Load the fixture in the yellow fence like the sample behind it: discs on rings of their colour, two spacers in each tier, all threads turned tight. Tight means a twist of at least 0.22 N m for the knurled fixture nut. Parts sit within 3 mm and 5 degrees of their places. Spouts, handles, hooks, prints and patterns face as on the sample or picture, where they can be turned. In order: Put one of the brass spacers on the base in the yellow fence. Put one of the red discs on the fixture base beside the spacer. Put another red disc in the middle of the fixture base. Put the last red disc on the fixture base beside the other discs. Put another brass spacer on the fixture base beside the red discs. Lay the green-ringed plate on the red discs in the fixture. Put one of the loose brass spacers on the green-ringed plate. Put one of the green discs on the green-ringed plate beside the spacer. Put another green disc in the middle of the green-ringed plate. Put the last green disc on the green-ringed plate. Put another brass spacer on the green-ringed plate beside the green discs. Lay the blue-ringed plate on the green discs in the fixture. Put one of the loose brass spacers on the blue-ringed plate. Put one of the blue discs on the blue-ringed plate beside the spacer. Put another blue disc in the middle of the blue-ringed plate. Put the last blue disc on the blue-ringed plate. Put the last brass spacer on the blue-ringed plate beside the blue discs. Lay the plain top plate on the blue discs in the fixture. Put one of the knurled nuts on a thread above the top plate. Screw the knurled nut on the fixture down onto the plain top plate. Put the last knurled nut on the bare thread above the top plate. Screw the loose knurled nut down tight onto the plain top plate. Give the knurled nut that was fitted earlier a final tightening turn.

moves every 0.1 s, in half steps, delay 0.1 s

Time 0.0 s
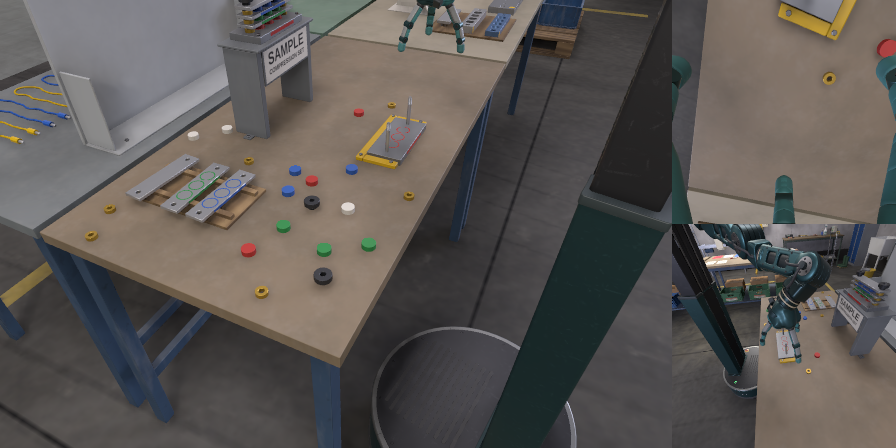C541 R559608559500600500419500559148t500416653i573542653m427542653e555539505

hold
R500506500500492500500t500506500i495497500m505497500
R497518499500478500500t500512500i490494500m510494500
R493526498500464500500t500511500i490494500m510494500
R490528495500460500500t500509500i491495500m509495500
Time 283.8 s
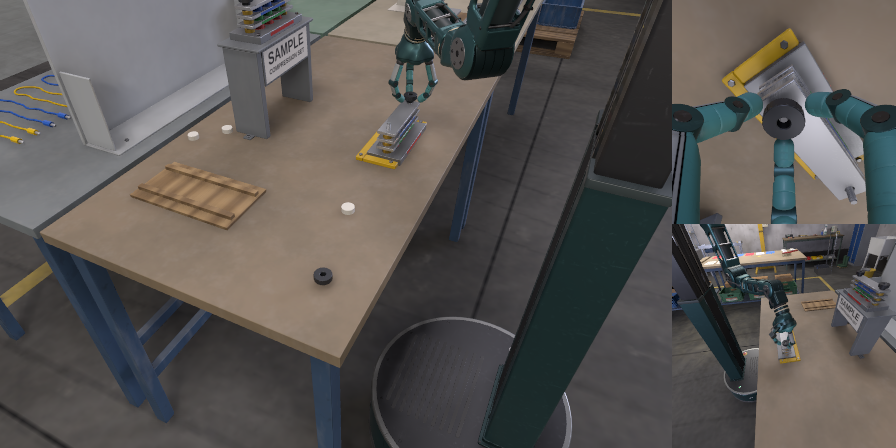C541 R546634537500600500502500400038t500473652i524514652m476514652e561577455

R501500497498572501500t500502499i498499499
R499500498500602500500t500507497i491495496m509495496
R500500500500614500500t500512495i485491493m515492493
R500500500500618500500t500514494i484491492m516490491
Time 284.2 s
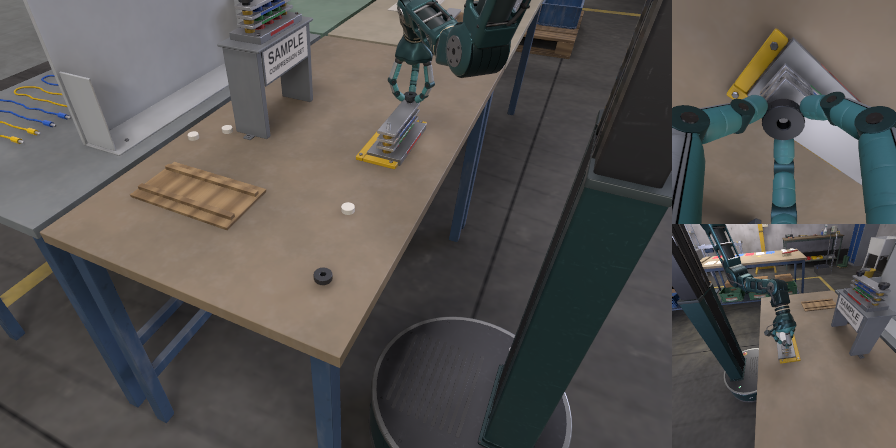C541 R546635537500600500464500407030t500476652i520512652m480512652e559576457

R501500502500618500500
R499498503500618500500i486492493m515491492
R501498502500618500500t500512495
R501498502500616500500m514491493
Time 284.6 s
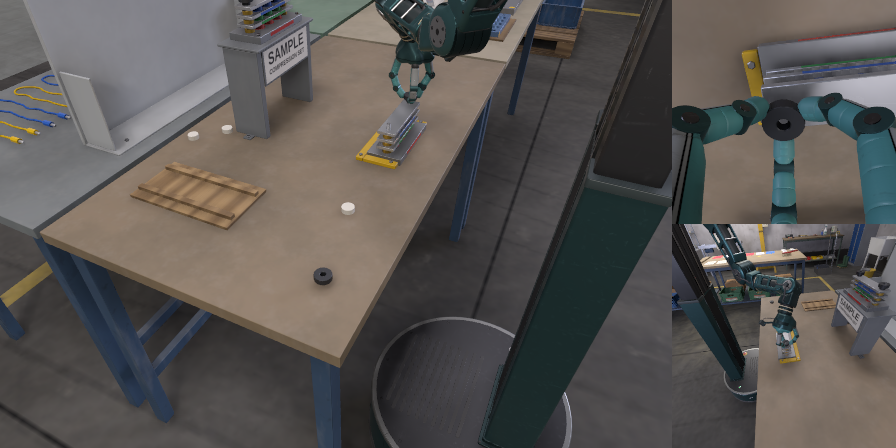C541 R546635537500600500407500464028t500478651i519511651m481511651e553570469

R501498502500616500500t500511495i487492493m513492493
R501498502498590501500t500505498i494496497m507496497
R501498502498546501500t500499500i500500501m500500501
R500500500500486500500i501500500m499501500
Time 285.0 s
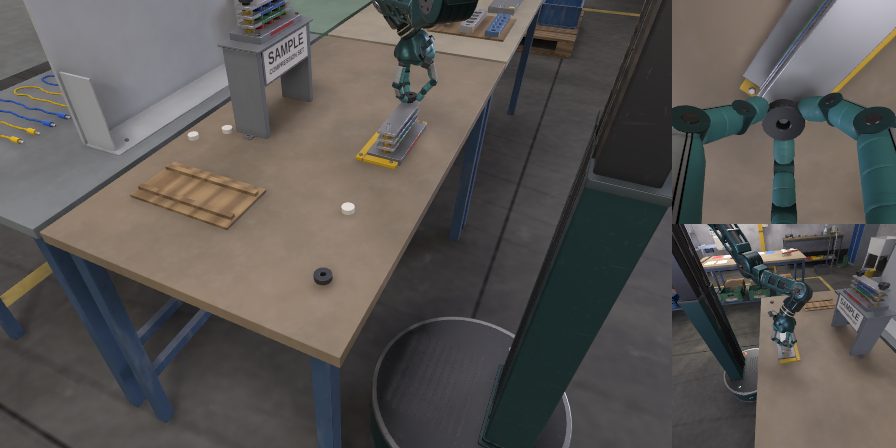C541 R546635537501600500408500539028t500477652i519511651m481511651e550560483

R500500500501428502500t500499500i501500500m498501500
R499500498501394502500t500498500i501500499m498501499
R499500498500384500500t500497500i502501500m497502500
R500500500500382500500t500494500i505503500m495503500
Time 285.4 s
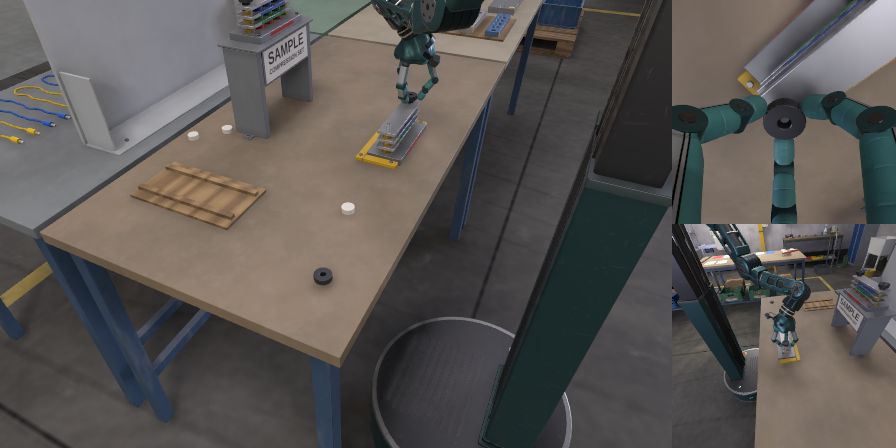C541 R546635537500600500400500503033t500475652i522512652m479512652e551565476

R500502500500382500500t500498501i502501501m498501501
R502502499500382500500t500499501i502501501m498501501
R501500497500384500500
R502498499502386499500t500499500
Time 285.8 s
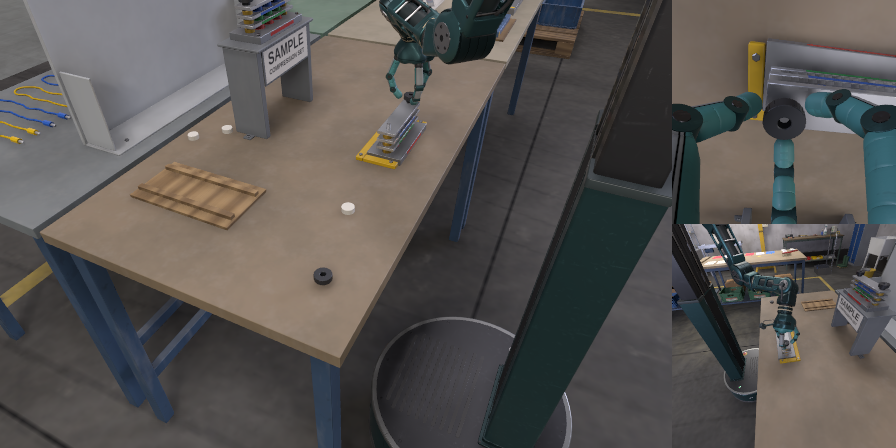C541 R546635537500600499431499428040t500471653i524514652m475514652e556573462

R502500499503390501500
R502500499503412501500t500506500i495497500m504498500
R501500502502450499500t500505500
Rt500506500m504497500
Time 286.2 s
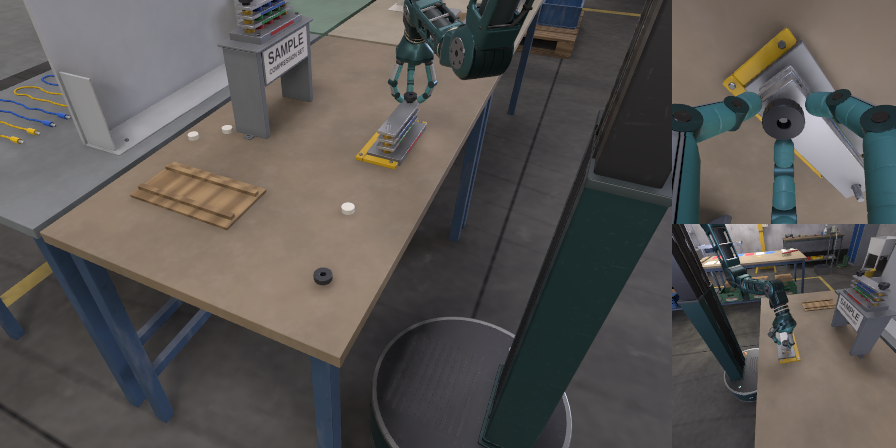C541 R546635537500600500498500400040t500472653i524514653m475514653e561577455

Rt500502499i497498499m503498499
Rt500506498i493496497m507496497
Rt500507497i490494495m509495496
Ri491495496m507496497
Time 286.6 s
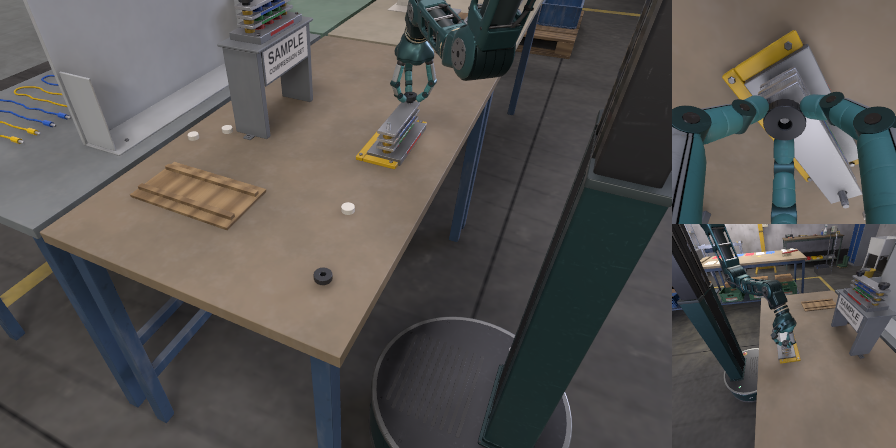C541 R546635537500600501505501400030t500477652i520512652m480512652e562577455

R500500500500518500500t500505498i492496497
R499500498498558501500
R499500498498592501500i493496497
R499500498500610500500
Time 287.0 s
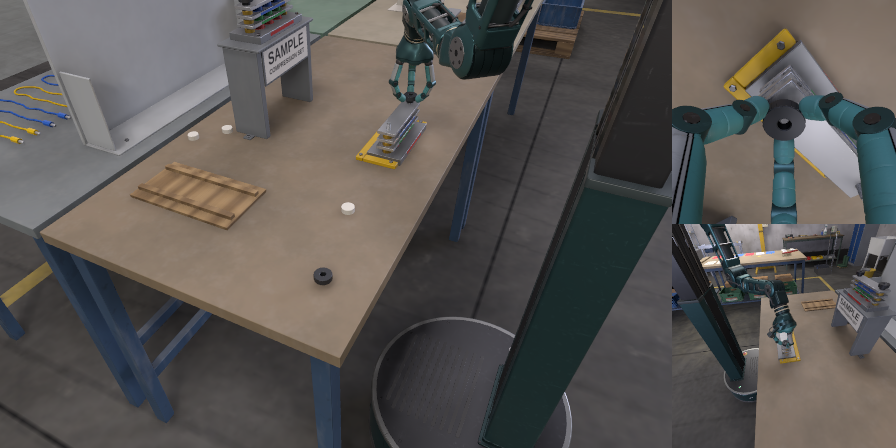C541 R546635537500600500480500402029t500477652i520511652m480512652e561576456

R499500498500616500500t500506498i492495497m508496497
R499500498500618500500t500507497i490494496m509495496
R498500501499618498500t500508497i490494495
R498500501499618498500
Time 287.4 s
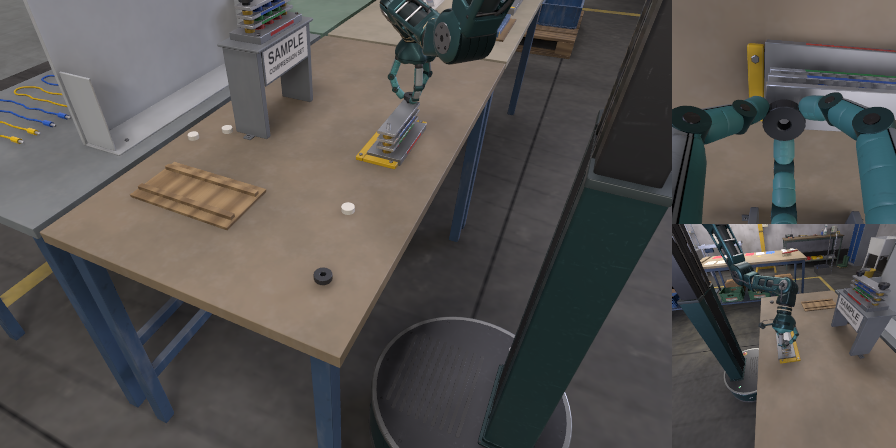C541 R546635537499600501415500447029t500478652i519511652m480512652e555573464

R498498501500618500500
R498498501500618500500
R501498502498604501500t500505498i494496497m506496497
R501498502498564501500t500501500i498499500m501499500
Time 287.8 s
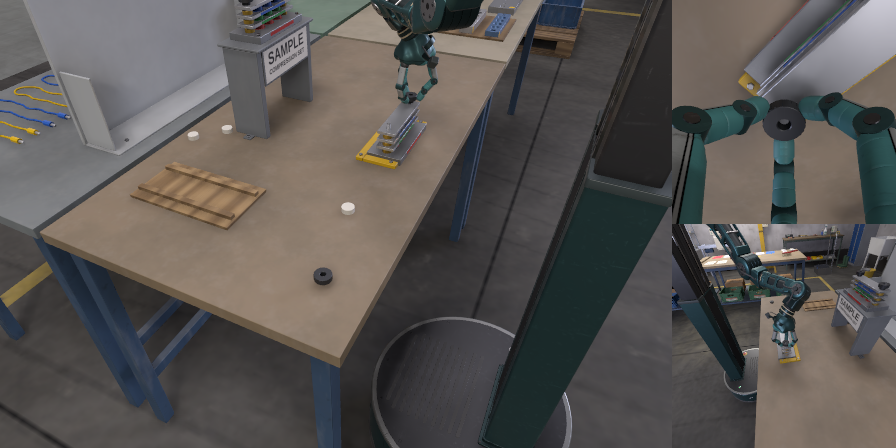C541 R546635537501600501404500527029t500478652i519511652m480512652e550563479

R500498500500510500500t500499500i501500500m499500500
R498500501501448502500t500498500m499501500
R498500501501406502500t500498500i501501500m498501500
R499500498500386500500t500498500i502501500m497502500
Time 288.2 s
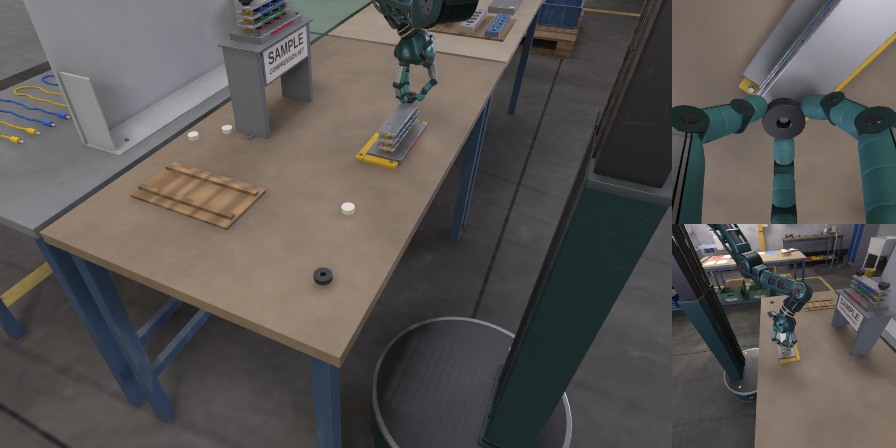C541 R546635537500600500402500521032t500475652i521512652m479512652e550561481

R501500497502382499500t500494500i506503500m495503500
R502502499500382500500
R502500499500384500500t500498500i502501500m499501500
R502500499502384499500
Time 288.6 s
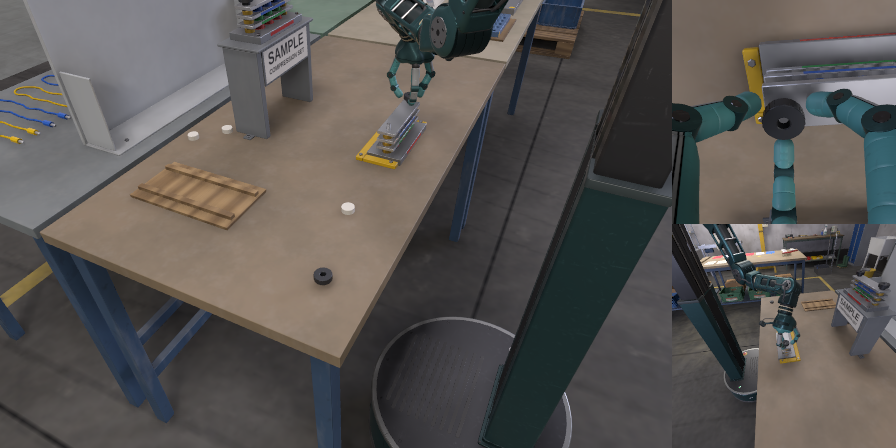C541 R546635537499600500419499442043t500470652i526515652m475515652e554571467

R501500497502384499500t500501500
R499500498502388499500m500500501
R501500502502398499500t500503500i498499500m501499501
R503500501502434499500t500505500i496498500m503498500
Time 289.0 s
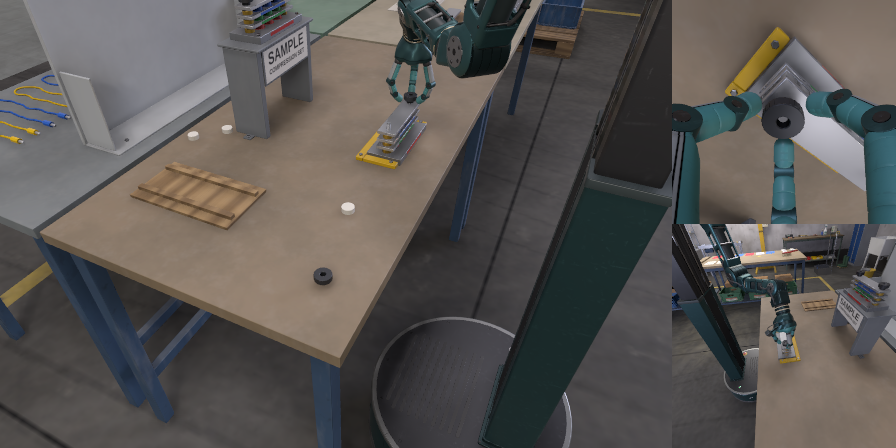C541 R546635537500600500485500401042t500471652i525514652m475515652e560576456

R503500501500478500500t500505500i496498500m505497500
R500500500498536501500t500504500i496498500m505497500
R500500500500580500500t500505498i493496497m507496497
R499500498500606500500t500511495i486492493m514492493
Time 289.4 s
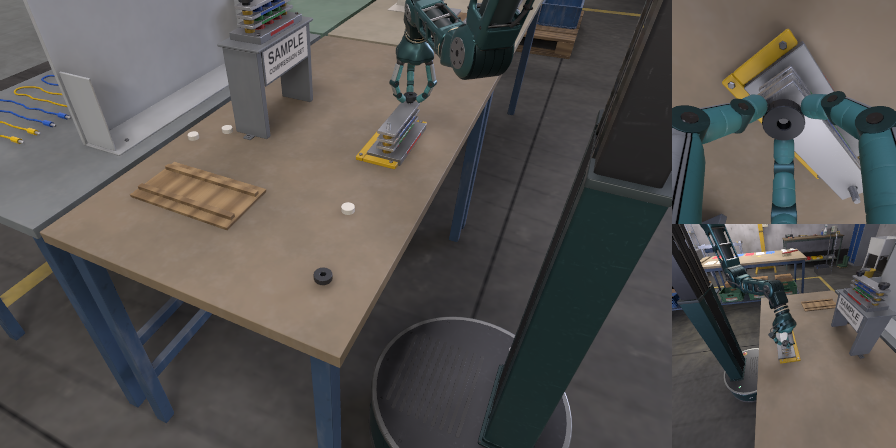C541 R546635537500600500487500401032t500476653i521512652m479512653e561576455

R500500500500614500500t500513494i485491492m516491491
R498500501500618500500t500512495i487493494m514492493
R498498501500618500500
R500498500500618500500t500512495i487492494m514491493
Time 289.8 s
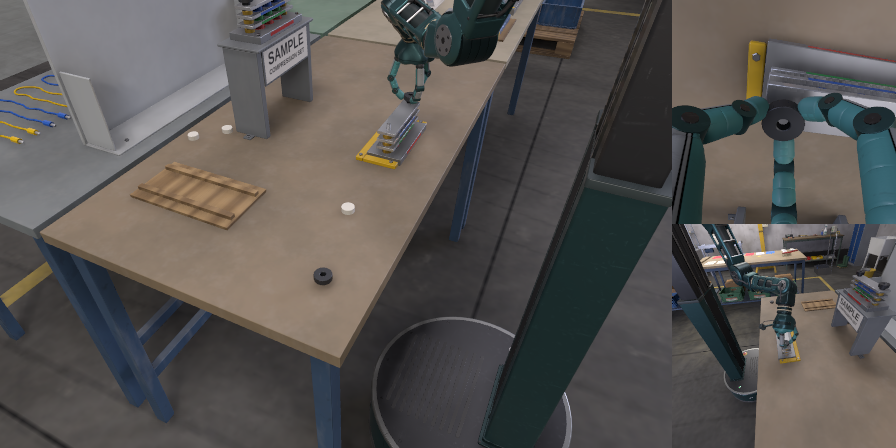C541 R546635537500600500420500441028t500478651i519511651m481511651e556573463

R501498502500618500500
R501498502500618500500
R501498502500614500500t500510496i489493495m512493494
R501498502497580499500t500504499i495497498m505497498
